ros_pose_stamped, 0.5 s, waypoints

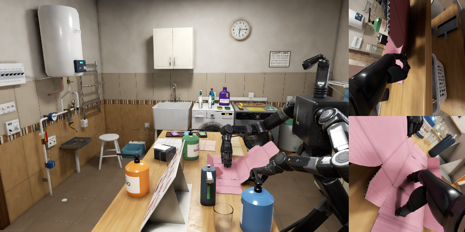R 452 -103 875, 1 3 -100, -1 100 3, 96, tips 16 -13 122, 21 106 124, 4 106 125, -12 107 122, -27 103 103. L 340 222 886, 34 17 -92, -57 82 -6, 0, tips 33 -78 95, 29 -110 122, 5 -40 64, -10 -38 58, -22 -38 54. Base. Camera 589 1383 1537, 15 -96 -23, -99 -15 -1
right_pose: {position: {x: 0.4521, y: -0.1033, z: 0.8749}, orientation: {x: -0.005, y: 1.000, z: 0.017, w: 0.006}}
right_gripper: {position: 0.0960}
right_thumb: {thumb_x: 0.0158, thumb_y: -0.0127, thumb_z: 0.1220}
right_index: {index_x: 0.0211, index_y: 0.1057, index_z: 0.1242}
right_middle: {middle_x: 0.0041, middle_y: 0.1062, middle_z: 0.1253}
right_ring: {ring_x: -0.0121, ring_y: 0.1069, ring_z: 0.1215}
right_little: {little_x: -0.0275, little_y: 0.1034, little_z: 0.1027}
left_pose: {position: {x: 0.3402, y: 0.2219, z: 0.8859}, orientation: {x: -0.298, y: 0.934, z: 0.030, w: 0.193}}
left_gripper: {position: 0.0000}
left_thumb: {thumb_x: 0.0330, thumb_y: -0.0781, thumb_z: 0.0947}
left_index: {index_x: 0.0292, index_y: -0.1097, index_z: 0.1216}
left_middle: {middle_x: 0.0054, middle_y: -0.0400, middle_z: 0.0642}
left_ring: {ring_x: -0.0100, ring_y: -0.0375, ring_z: 0.0583}
left_little: {little_x: -0.0220, little_y: -0.0379, little_z: 0.0544}
base: {forward: 0.0000, left: 0.0000, turn_left: 0.000}

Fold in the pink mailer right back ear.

right_pose: {position: {x: 0.4487, y: -0.1046, z: 0.8623}, orientation: {x: -0.003, y: 1.000, z: 0.008, w: -0.003}}
right_gripper: {position: 0.0888}
right_thumb: {thumb_x: 0.0189, thumb_y: -0.0075, thumb_z: 0.1235}
right_index: {index_x: 0.0211, index_y: 0.1056, index_z: 0.1243}
right_middle: {middle_x: 0.0035, middle_y: 0.0991, middle_z: 0.1272}
right_ring: {ring_x: -0.0126, ring_y: 0.1067, ring_z: 0.1216}
right_little: {little_x: -0.0278, little_y: 0.1050, little_z: 0.1024}
left_pose: {position: {x: 0.4099, y: 0.2110, z: 0.9188}, orientation: {x: -0.223, y: 0.958, z: 0.089, w: 0.157}}
left_thumb: {thumb_x: 0.0330, thumb_y: -0.0779, thumb_z: 0.0948}
left_index: {index_x: 0.0290, index_y: -0.1100, index_z: 0.1216}
left_middle: {middle_x: 0.0054, middle_y: -0.0397, middle_z: 0.0642}
left_ring: {ring_x: -0.0101, ring_y: -0.0376, ring_z: 0.0582}
left_little: {little_x: -0.0217, little_y: -0.0380, little_z: 0.0543}
base: {forward: 0.0000, left: -0.0001, turn_left: 0.000}
